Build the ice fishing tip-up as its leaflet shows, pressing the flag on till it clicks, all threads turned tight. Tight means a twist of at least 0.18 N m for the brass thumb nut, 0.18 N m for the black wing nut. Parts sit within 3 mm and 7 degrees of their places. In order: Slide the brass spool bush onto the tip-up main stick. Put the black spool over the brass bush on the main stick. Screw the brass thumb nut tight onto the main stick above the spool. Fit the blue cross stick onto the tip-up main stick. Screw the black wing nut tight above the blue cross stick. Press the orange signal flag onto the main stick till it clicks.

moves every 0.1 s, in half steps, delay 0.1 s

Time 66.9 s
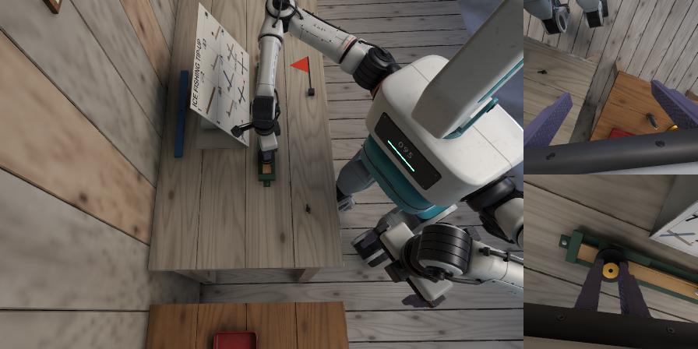C567 R493755375500600500487500599023e505678449 L560691271500600500552500414128e631633248

R500500500500602500500e499494496
R500500500501602502500
R500500500500602500500
R500500500500602500500
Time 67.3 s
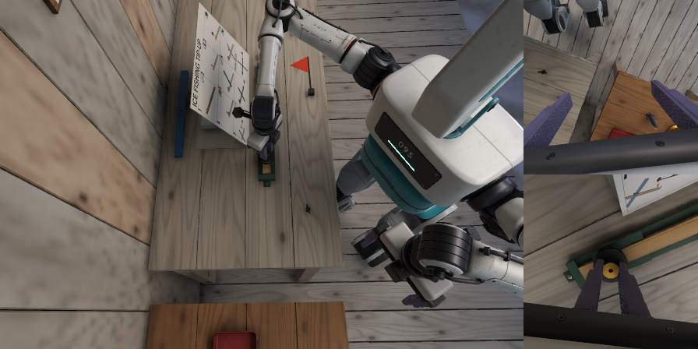C567 R493755375500600500561500579023e505677448 L560691271500600500552500414128e631633248

R500500500500602500500
R500500500500594500511e499494496
R500500500500558500500
R500500500500520500500
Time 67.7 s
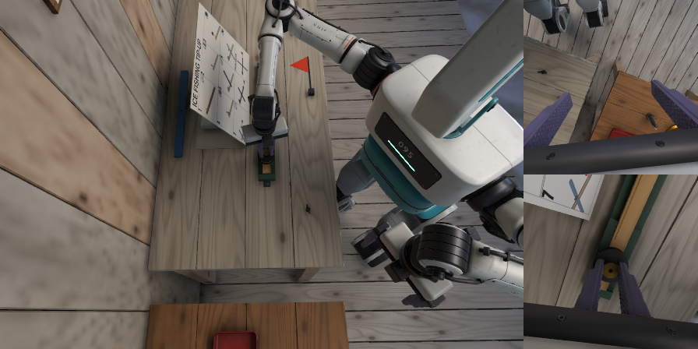C567 R493755375500600500598500520023e505677448 L560691271500600500552500414128e631633248

hold
hold
hold
hold
hold
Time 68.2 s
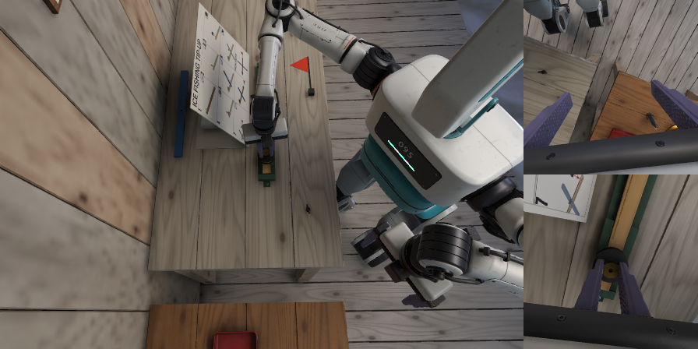C567 R493755375500600500599500517031e505677448 L560691271500600500552500414128e631633248

R500500500500494500500
R500500500500458500500
R500500500500418500500
R500500500500400500500
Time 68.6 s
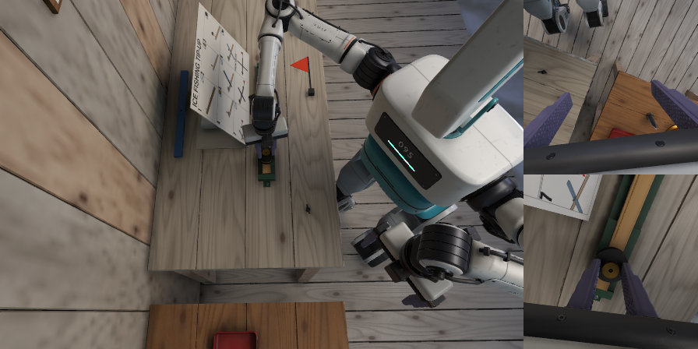C567 R493755375500600500595500530034e505677448 L560691271500600500552500414128e631633248

R500500500500398500500e501496502
R500500500500398500500
R500500500500398500500
R500500500500398500500
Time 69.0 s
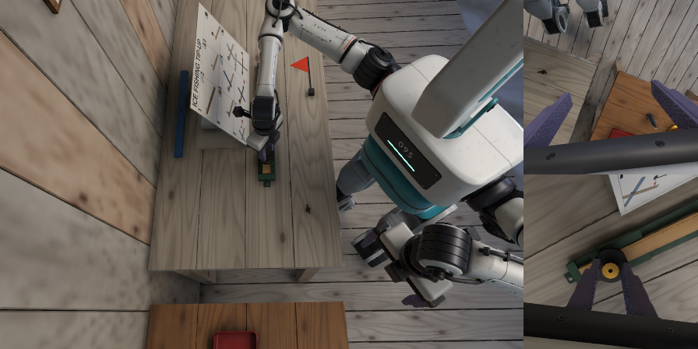C567 R493755375500600500547500588034e505677448 L560691271500600500552500414128e631633248

R500500500500398500500
R500500500500398500500e501494502
R500500500500398500500
R500500500500398500500
